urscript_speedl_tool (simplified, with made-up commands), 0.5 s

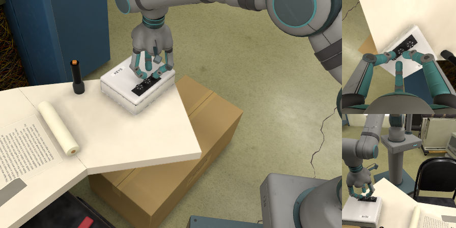R 6 722 743, 0 100 0, -94 0 35, 23, tips 0 -21 179, 19 11 179, -18 11 179. Camera 843, 8 78 62, 99 -10 0

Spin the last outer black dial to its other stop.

speedl(in_tool([-0.027, -0.011, 0.003, 0.00, 0.01, -1.76]), a=5)
rq_move(224)
set_thumb([0.000, 0.000, 0.000])
set_index([0.000, 0.000, 0.000])
set_middle([0.000, 0.000, 0.000])
